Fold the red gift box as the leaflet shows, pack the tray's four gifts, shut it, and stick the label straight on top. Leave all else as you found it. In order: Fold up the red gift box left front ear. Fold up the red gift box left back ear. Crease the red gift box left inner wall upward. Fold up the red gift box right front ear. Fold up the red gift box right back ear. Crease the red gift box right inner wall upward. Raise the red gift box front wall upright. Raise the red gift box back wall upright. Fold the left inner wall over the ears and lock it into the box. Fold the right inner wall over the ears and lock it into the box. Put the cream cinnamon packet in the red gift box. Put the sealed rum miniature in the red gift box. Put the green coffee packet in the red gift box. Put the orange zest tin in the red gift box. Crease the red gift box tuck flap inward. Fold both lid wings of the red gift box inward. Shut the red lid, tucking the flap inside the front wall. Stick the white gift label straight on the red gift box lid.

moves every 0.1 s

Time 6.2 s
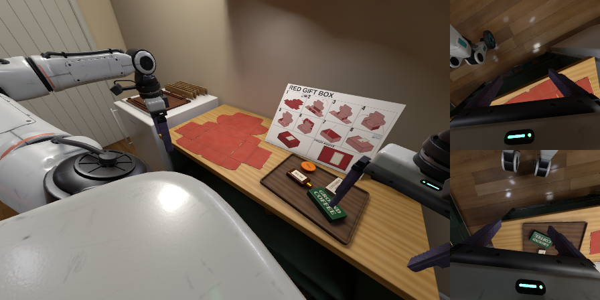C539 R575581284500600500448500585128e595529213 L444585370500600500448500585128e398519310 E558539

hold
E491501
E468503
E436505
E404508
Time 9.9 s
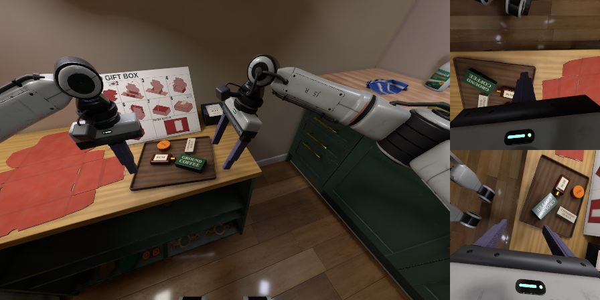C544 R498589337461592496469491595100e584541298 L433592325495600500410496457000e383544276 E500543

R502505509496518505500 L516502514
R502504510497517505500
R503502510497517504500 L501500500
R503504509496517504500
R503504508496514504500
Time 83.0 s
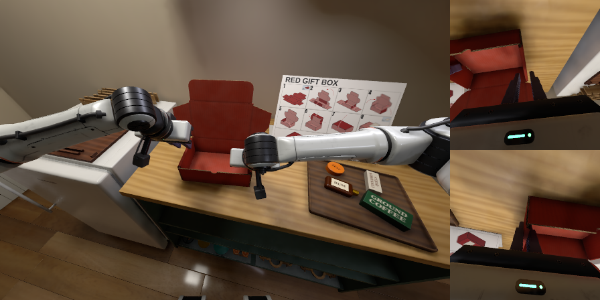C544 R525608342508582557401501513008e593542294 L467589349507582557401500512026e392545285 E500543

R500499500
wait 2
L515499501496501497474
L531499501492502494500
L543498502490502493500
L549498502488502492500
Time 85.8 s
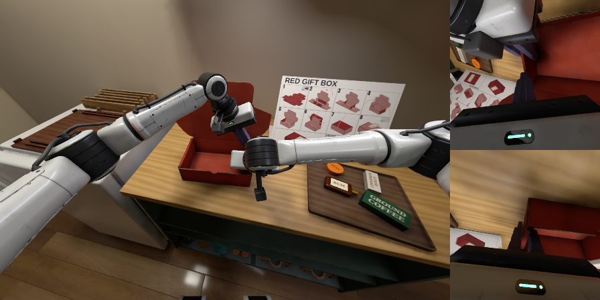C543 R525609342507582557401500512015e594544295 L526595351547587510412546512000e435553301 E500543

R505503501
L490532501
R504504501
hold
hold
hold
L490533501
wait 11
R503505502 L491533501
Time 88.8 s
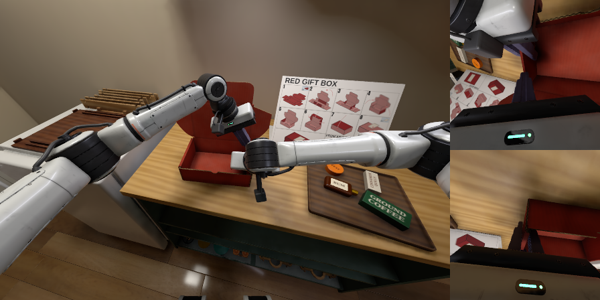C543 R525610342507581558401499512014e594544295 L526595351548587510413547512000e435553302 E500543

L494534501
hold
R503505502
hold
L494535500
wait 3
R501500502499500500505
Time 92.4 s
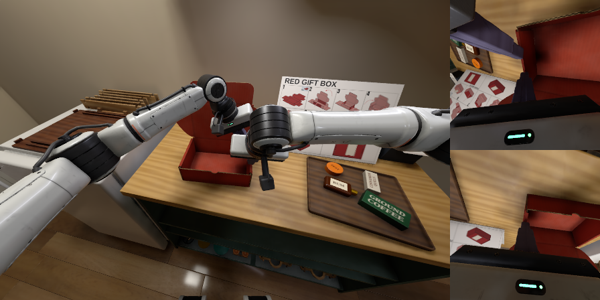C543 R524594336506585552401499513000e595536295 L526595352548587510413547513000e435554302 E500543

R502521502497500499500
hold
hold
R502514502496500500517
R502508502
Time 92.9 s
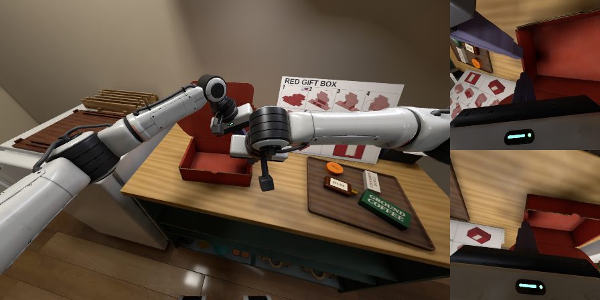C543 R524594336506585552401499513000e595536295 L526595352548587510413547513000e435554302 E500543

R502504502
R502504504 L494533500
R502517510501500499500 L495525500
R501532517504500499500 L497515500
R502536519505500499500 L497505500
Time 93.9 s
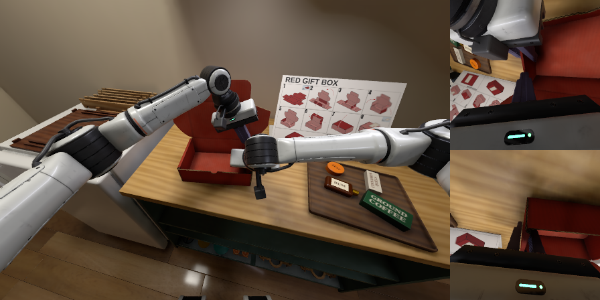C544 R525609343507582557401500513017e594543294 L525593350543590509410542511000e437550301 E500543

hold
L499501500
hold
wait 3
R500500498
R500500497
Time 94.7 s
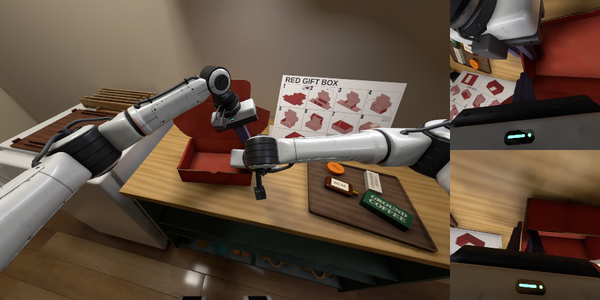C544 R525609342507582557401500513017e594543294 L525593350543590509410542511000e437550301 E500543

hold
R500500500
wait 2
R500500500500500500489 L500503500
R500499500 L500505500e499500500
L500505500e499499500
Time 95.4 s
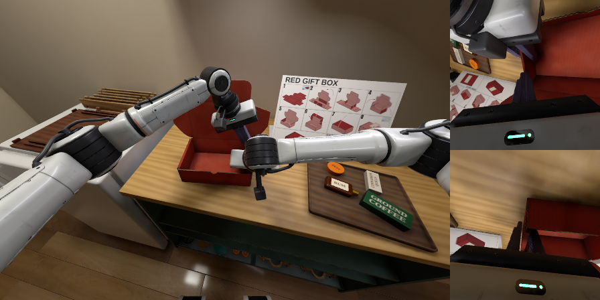C544 R525609342507582557401500512017e594543294 L525594350543590509410542511000e437550301 E500543

L499503500
hold
L499502500499499500500
R501499500500501500496 L499500500497493500500
L500497500494487500500
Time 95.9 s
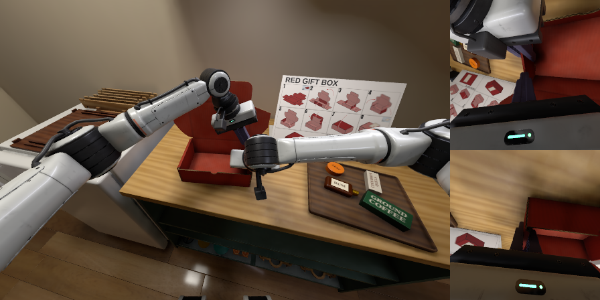C544 R524609342507582557401500511009e594543294 L525594350544590508410543507000e437550301 E500543

L501496500493485499500
L501495500493484498500
L501496500492483498500
L501499499491483499500
L501500500491482498500
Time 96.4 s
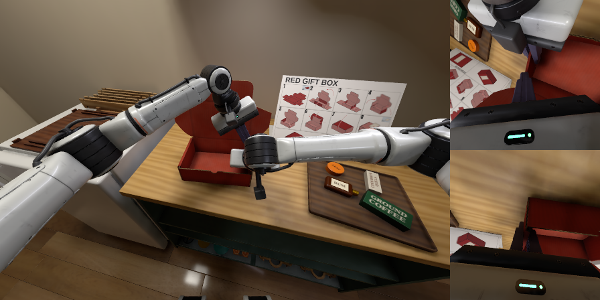C544 R525609342508582557401500513009e593543294 L525593350543590509413544478000e438550301 E500543

L500500500492482498500
L500500500492484498500
L500500500493485499500
L500501500496490499500
Le498498501
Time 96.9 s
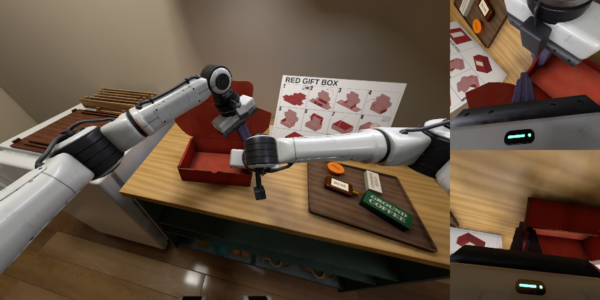C544 R525609342508582557401500513009e593543294 L525593350543590509427541446000e438551301 E500543

L500500500499499500500
hold
hold
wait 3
R500499500
hold
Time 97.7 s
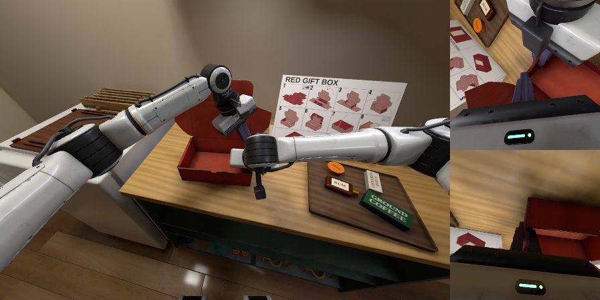C544 R525608342508582557401500513009e593543294 L526592350543590508427540445000e438550301 E500543

hold
hold
R500501500 L500505500
R500502500 L501511500
R500503500 L500513500
R500501500 L499513500
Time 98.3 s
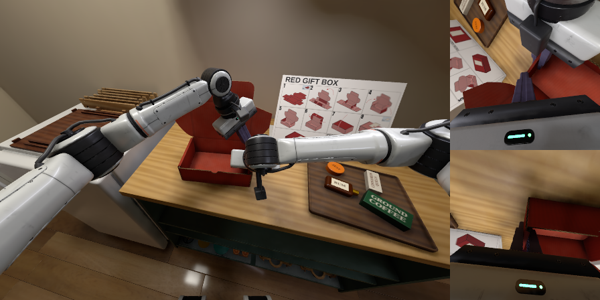C544 R525609342507582557401500513009e594543294 L526594350544589509427541445000e437551301 E500543

hold
L498512501
hold
hold
R500500500499500500510 L497517501500500502500
R500500500499500500505 L496522501
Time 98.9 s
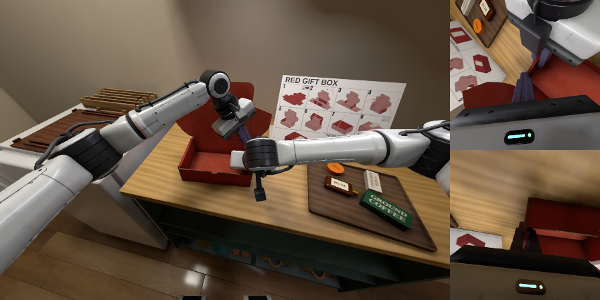C543 R525609342507581558401500513009e594544295 L526594350545589509428542445000e437552301 E500543

R501500500 L495525502
L494528502
R502501500 L494530502
L494528502
R501504502 L494529502
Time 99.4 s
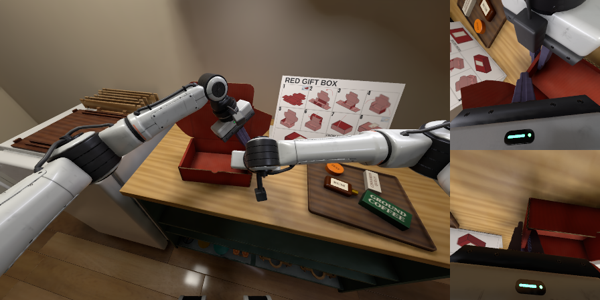C543 R525609342507582557401500512014e594544295 L526595351547588509429544446000e436553301 E500543

hold
L494530502
R501503502
L494531502
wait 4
R501503504
R501504505
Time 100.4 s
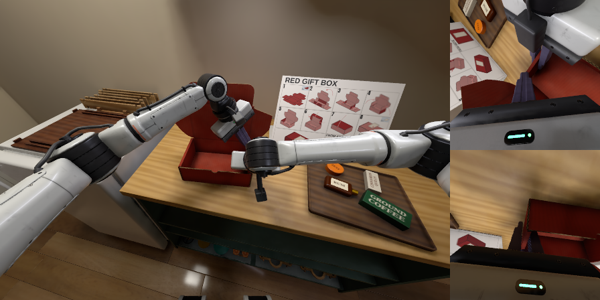C543 R526610342507582557401500513014e594544295 L526595351547587510429545446000e435554301 E500543

hold
hold
R501502503499500500516 L495518502
L497506501
L498493501
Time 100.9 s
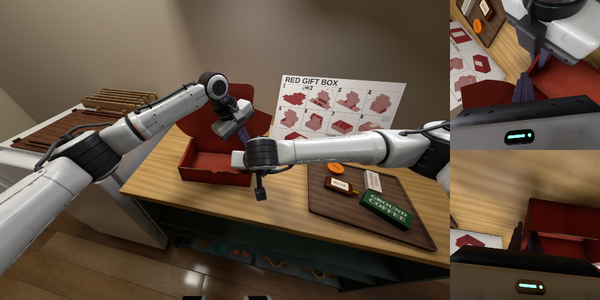C543 R526610342508582557401501513020e594544294 L526595350545589508428542445000e436553301 E500543

L495483501500499503500
L483480498499496503500e489485501
R499498500 L468485495497492504500
R499486500 L456488493496488506500
R499470500 L449488492496486507500
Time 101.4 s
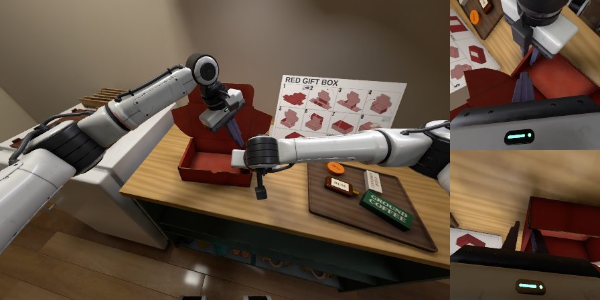C544 R526608342507582557401500513030e594542294 L513587348537592510432534435000e429547301 E500543

R499457499 L446487491495486507500
R500452499 L445489491494486507500
R511461493495501501500 L444491492494485507500e468491490
R523473486489502502500 L444494493495485507500e469491489
R533484481485503503500 L444496493495486507500e471492488
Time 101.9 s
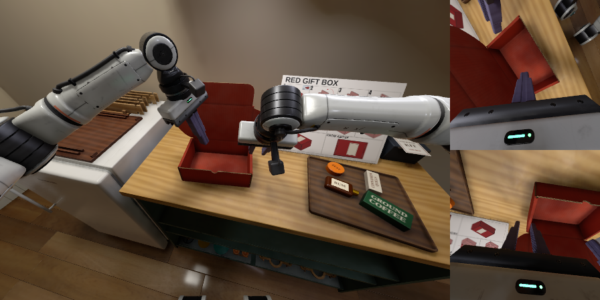C544 R530587339507586550401500514030e600531291 L482581344523597510450520416000e411543296 E500543

R538490479483503503500 L444496493494486507500
R539495478482503503500 L443496493494486507500e473488486
R539497477481503503500 L444496493495486507500e472483484
R539500477481503502500 L444495493495485508500
R538502477483503502500 L445495492495486507500
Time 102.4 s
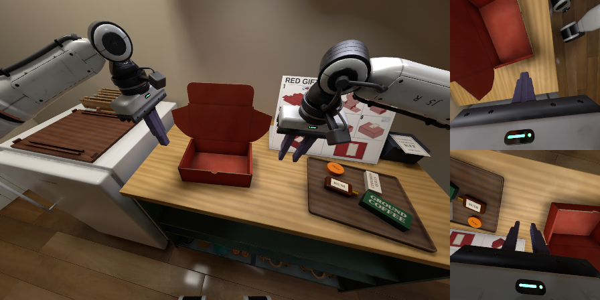C544 R551584327503598519402499519030e615531280 L451579340508600505473507404000e396537288 E500543

R533503481485503502500 L452497493495488506500e481479483
R526501485488502502500e511502488 L462497495496490505500e485476485
R515501491492501501500 L477497497498494503500e493490493
R506500497 L491500499499498502500
hold
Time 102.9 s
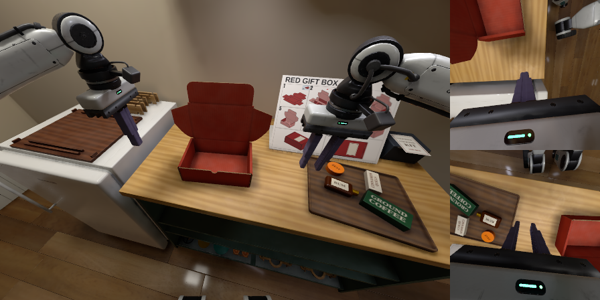C544 R563584320499600500403499522030e621531274 L434577338500600500487500401000e389530282 E500543

R501501500
hold
hold
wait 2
R499499499
R499498498
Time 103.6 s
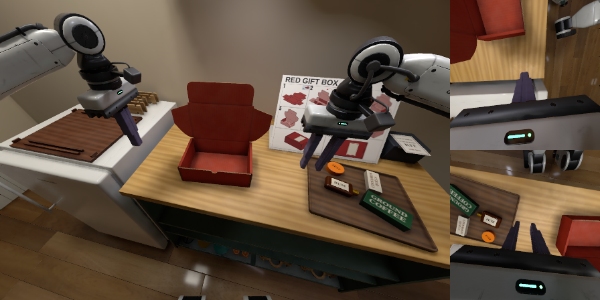C544 R563584320500600500403500522030e620531274 L434577338500600500487500401000e389530282 E500543

hold
hold
hold
R514502501500502500523 L500500500500500500540
R529505502500504500500 L500500500500500500540
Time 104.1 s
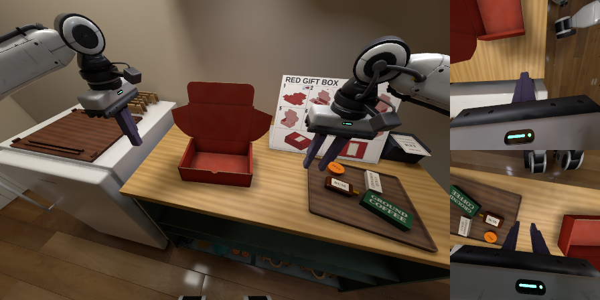C544 R567584320500600500403500524030e622531272 L434577338500600500487500401000e389530282 E500543

R541507503500505500500 L501500500500500500540
R546507504500505500500 L500500500500500500540
R549508504500506500500 L500500500500500500540
R549508504500506500500 L500500500500500500522
R549509504500506499500
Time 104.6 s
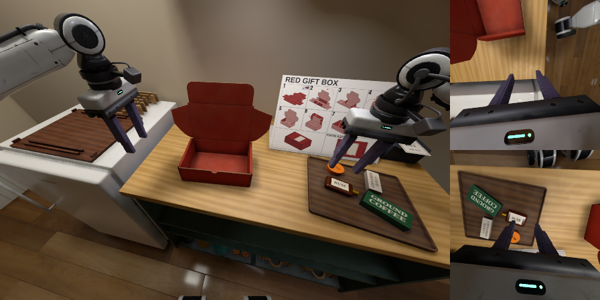C544 R592588322499600500406499535053e630535259 L434577338500600500487500401060e389530282 E500543

R548511504500506499500
R548513503500506499500
R548514504500506499500
R547514504500505500500e504501489
R546514504500505500500e502499491
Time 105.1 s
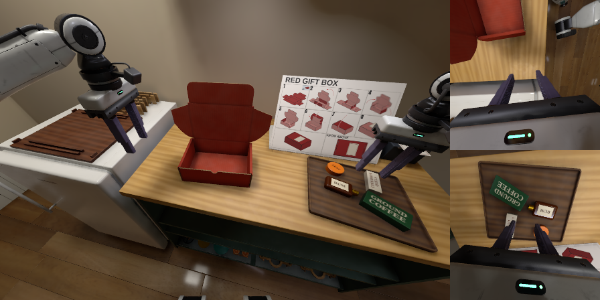C544 R619596323499600500410499544053e634537251 L434578338500600500487500401060e389531282 E500543

R540512503501505499500
R531509502501504499500
R518505502
R507502501500501499500
hold
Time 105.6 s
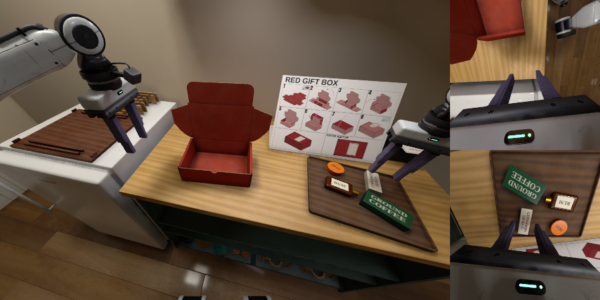C544 R631599324500600500413500549053e635537249 L434577338500600500487500401060e389531282 E500543

hold
R501509501
R502517501
R502521501
R501521501
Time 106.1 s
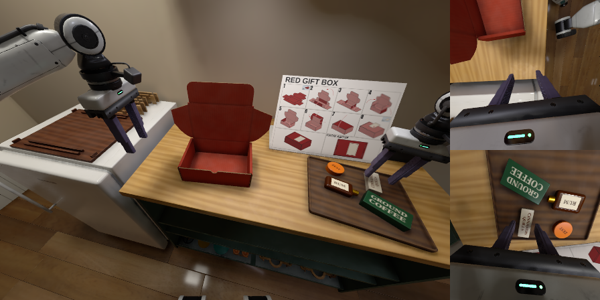C544 R631606325500600500413500549053e635539250 L434577338500600500487500401060e389531282 E500543

R500521500
R500519500
R500511500
hold
hold
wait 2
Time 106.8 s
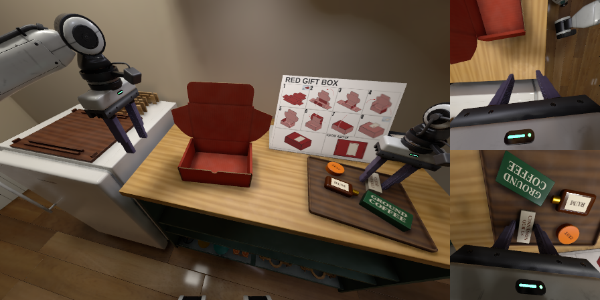C544 R631613324500600500413500549053e635540250 L434577338500600500487500401060e389531282 E500543

R500500500500500500495
hold
hold
R500500500500500500495
hold
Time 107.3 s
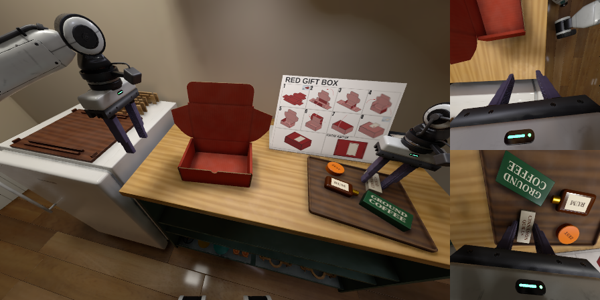C544 R631613324500600500413500549043e635540250 L434577338500600500487500401060e389531282 E500543

R500500500500500500495
hold
R500500500500500500495
hold
R500500500500500500495
hold
R500500500500500500495
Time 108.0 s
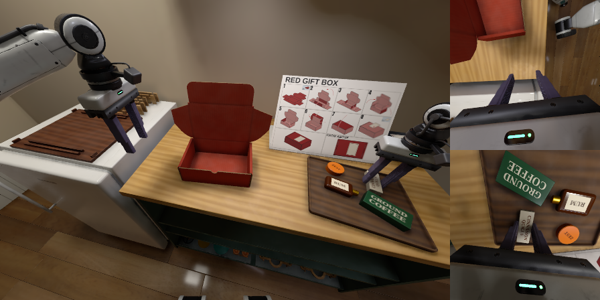C544 R631613324500600500413500549035e635540250 L434577338500600500487500401060e389531282 E500543

R500492500
R500477501500500500504
R492469501500502500500
R477471502500506500500
R463479503500510500500
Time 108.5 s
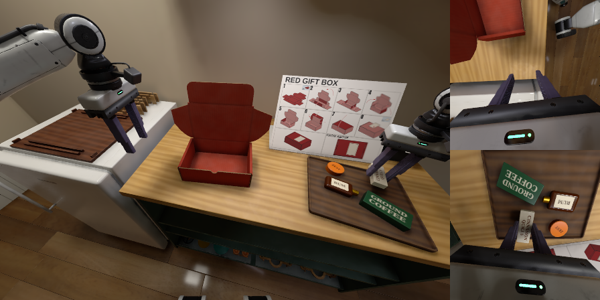C544 R627601325500600501415500553034e634538250 L434577338500600500487500401060e389531282 E500543

R452487504499513501500
R447493504499515501500
R446494505500515500500e491495519 Le500500500
R446494505500515500500
R446494504500515501500
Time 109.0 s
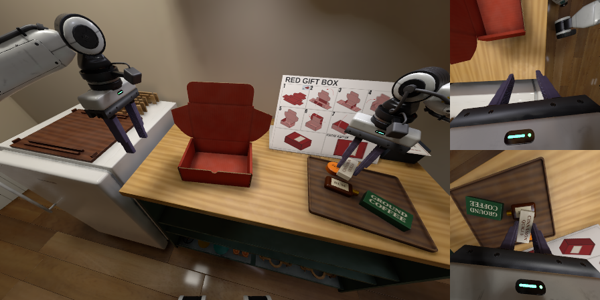C544 R599596328501600500432501573034e630536260 L434577338500600500487500401060e389531282 E500543

R446495504500515501500
R446495504500515501500
R446494505500515501500
R446494505500515500500
R446494504501515500500e474495528
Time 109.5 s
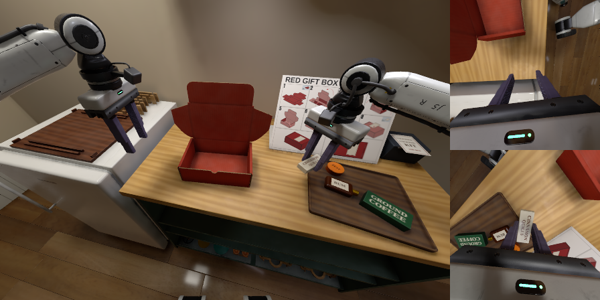C544 R569593330501600500455501589034e619535276 L434577338500600500487500401060e389530282 E500543

R446495504501515501500e470493528
R446496505500515501500e469494526
R446496505500515501500
R446496505501515501500
R446498504501515500500
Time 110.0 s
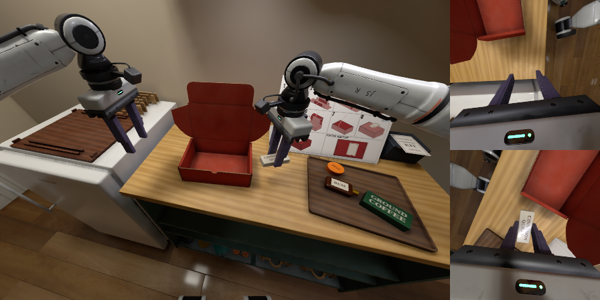C544 R539591333500600500482500598034e600533291 L434577338500600500487500401060e389531282 E500543

R446499504500515500500
R446500504500515501500
R450499504501514501500
R456499504501512500500
R470500503501508500500
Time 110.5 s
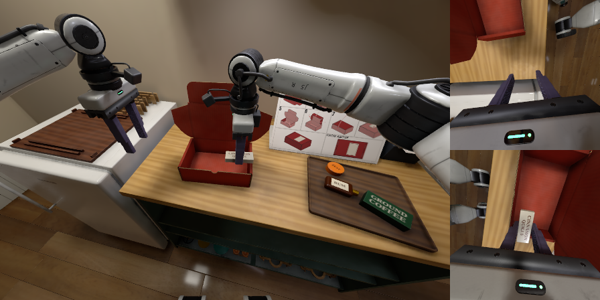C544 R511591335501600500509500600034e576531300 L434577338500600500487500401060e389531282 E500543

R487500502
R498500501
R500500500500500501500
hold
R500509500
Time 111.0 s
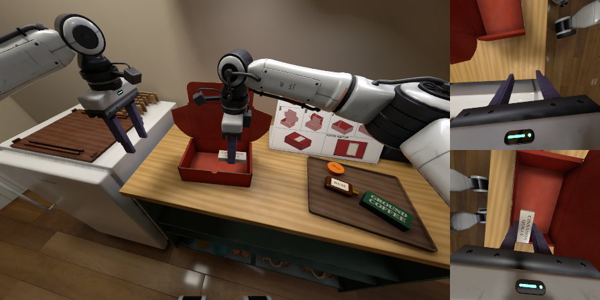C544 R508591336500600500512500599034e573531300 L434577338500600500487500401060e389531282 E500543

R501525500
R501536500
R500538500
R500534500
R500529500
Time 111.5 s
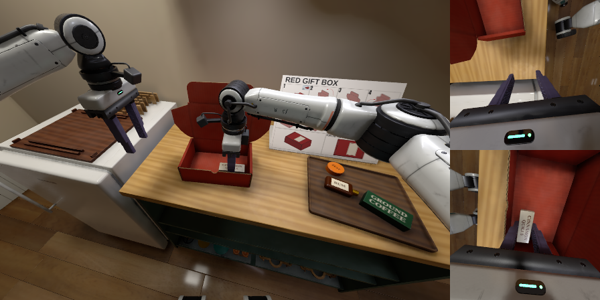C544 R508608336500600500512500599034e574540300 L434577338500600500487500401060e389531282 E500543

R500519500
R500508500
hold
hold
R500500500500500500510
R500500500500500500506
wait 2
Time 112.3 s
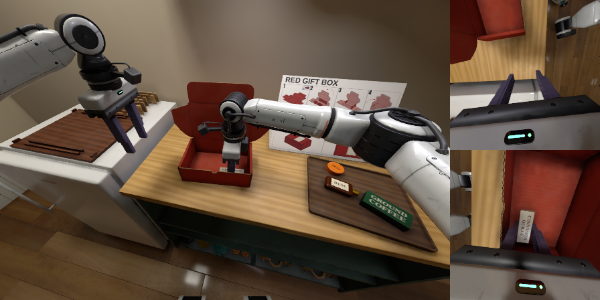C544 R508613336500600500512500599034e574542300 L434577338500600500487500401060e389531282 E500543

hold
hold
R500497500
R500485500
R500472500
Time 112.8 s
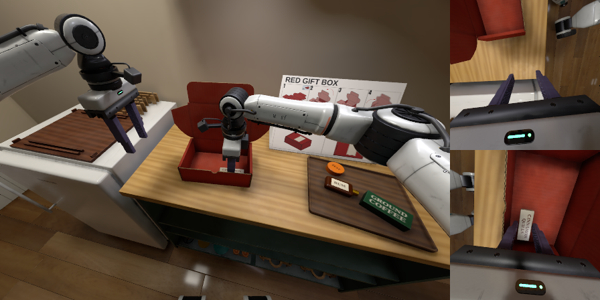C544 R508608336500600500512500599040e574541300 L434577338500600500487500401060e389531282 E500543

R500463500
R501460499
R509463498500501500500
R520471497500502500500
R536485494499504500500
